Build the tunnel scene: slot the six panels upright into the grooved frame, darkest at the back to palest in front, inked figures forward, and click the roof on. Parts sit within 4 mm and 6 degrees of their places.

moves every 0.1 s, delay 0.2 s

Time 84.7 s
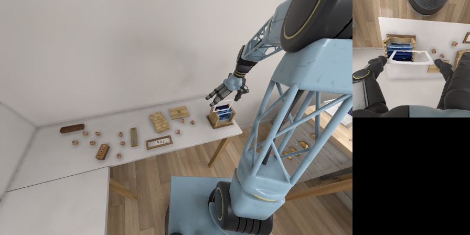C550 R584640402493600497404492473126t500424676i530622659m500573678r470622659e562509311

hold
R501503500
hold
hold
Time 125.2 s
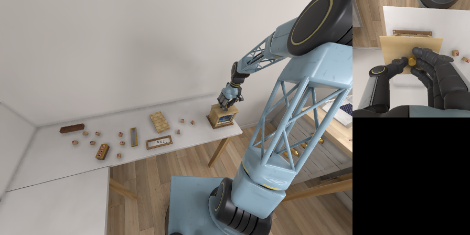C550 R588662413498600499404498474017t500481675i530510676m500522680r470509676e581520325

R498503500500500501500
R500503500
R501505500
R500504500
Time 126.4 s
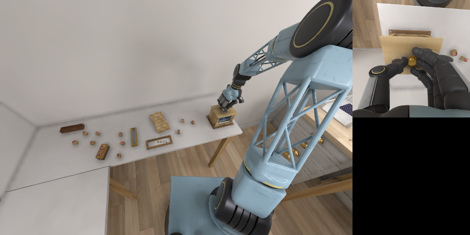C550 R588666413494600498404494474017t500481675i530510676m500522679r470509676e583522328

hold
R500500500
hold
hold
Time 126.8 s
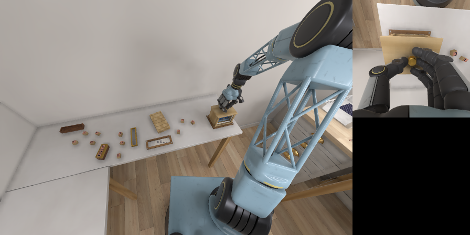C550 R588666413494600498404493474017t500481675i530510676m500522680r470509676e583522327

hold
R500499500
hold
R500498500
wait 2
R500499500
R500500500t500507498m500486495
Rt500502499m500495499
R500500500t500499500m500501500
Ri500501500r500501500
Rt500499500i500502500m500501500r500502500
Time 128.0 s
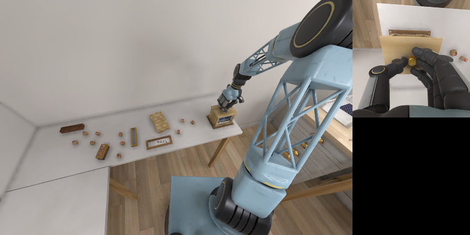C550 R588666413494600498404493474021t500479676i530510676m500523680r470509676e583521327

Rt500499500
Rt500497499i500504500m500503499r500504500
Rt500492500i500510501m500506499r500510501
Rt500489500i500514502m500506499r500515502
Rt500493500i500512502m500503499r500513502
Rt500494500i500508501m500500499r500509501
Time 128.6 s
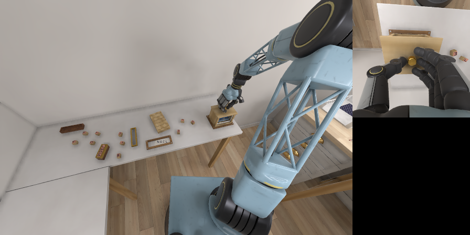C551 R588666413494600498404493474031t500474675i530519677m500528679r470518676e583521327

hold
R500499500t500495501i500504501m500501500r500504501
R500491500t500492501i500506501m500505500r500506501
R500481500t500490501i500509501m500508500r500509501
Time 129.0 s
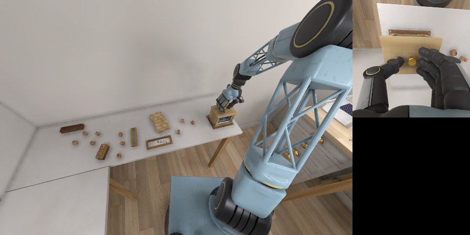C551 R588666413494600498404493474036t500469675i530527678m500528678r470527678e583521327

R500468500t500491500i500511500m500510500r500511500
R500460500t500490500i500512500m500511500r500512500
R500455500t500491500i500511500m500511500r500511500
R499457500
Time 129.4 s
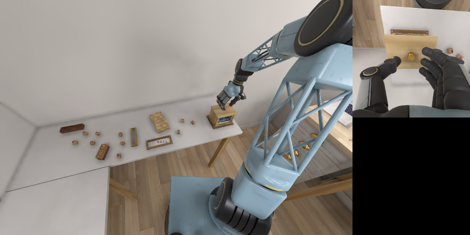C551 R588655413494600498404494474056t500459676i530538679m500538678r470538678e581517321

R499465500
R500475500
R501486500
hold
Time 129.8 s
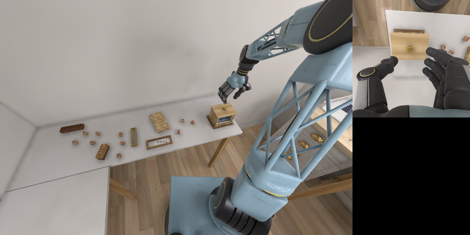C550 R588640413494600498404494474069t500453676i530545679m500545678r470545678e578513315

hold
hold
hold
hold
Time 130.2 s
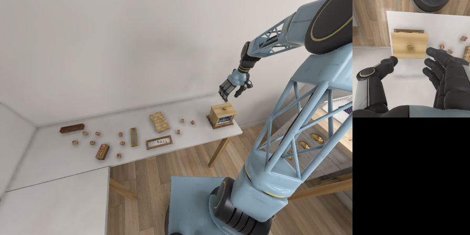C551 R588638413494600498404493474069t500452676i530545679m500545678r470545678e578513314

hold
hold
hold
hold
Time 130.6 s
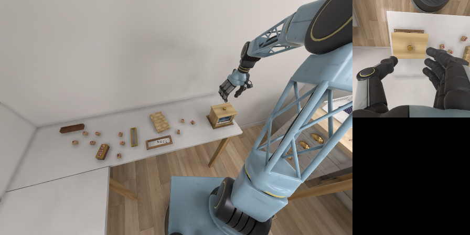C551 R588639413494600498404493474069t500452676i530545679m500545678r470545678e578513314

hold
hold
hold
hold
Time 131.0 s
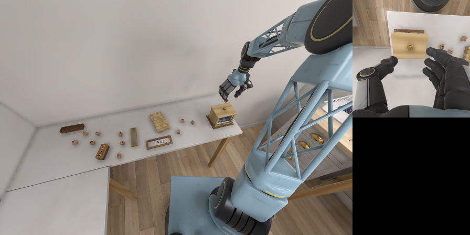C551 R588639413494600498404493474069t500452676i530545679m500545678r470545678e578513314

done
